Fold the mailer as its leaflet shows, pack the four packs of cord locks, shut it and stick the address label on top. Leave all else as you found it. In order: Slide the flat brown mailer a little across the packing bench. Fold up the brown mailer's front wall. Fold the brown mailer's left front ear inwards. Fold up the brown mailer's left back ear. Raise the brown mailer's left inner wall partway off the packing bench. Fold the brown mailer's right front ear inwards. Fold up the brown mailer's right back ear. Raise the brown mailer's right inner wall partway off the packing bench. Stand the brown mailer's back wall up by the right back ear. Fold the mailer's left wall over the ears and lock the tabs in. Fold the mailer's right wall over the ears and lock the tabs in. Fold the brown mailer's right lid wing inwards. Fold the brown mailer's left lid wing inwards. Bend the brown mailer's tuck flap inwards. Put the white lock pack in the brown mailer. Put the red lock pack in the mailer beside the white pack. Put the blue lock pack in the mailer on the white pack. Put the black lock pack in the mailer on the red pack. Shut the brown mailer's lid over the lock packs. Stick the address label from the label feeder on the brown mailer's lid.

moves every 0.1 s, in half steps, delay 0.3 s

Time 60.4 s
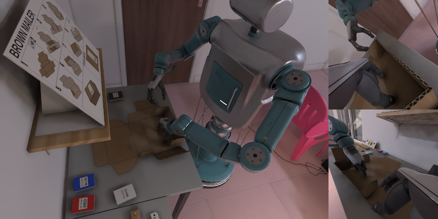C547 R512686442534585460424500435046t515516624i521578626m504577625e553666535 L516701394476597491536500407036t513489624i515419625m506457573e590641333

hold
Rt500496501i500505501m501494497
Rt500486501i498515501m501478485
Rt500478500i496521500m502469465
Rt500477498i495520497m502477458
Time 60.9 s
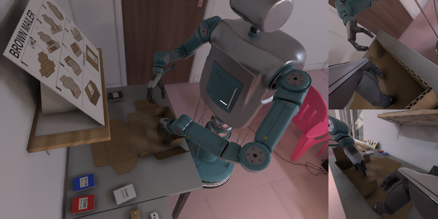C547 R512686443534585460424500434046t515516624i521578626m504577625e552665536 L516701394476597491536500407036t513489624i515419625m506457573e590641333

Ri496513497m502490468
Ri498505498m500497487
Rm500499494
Ri500503499m500500497
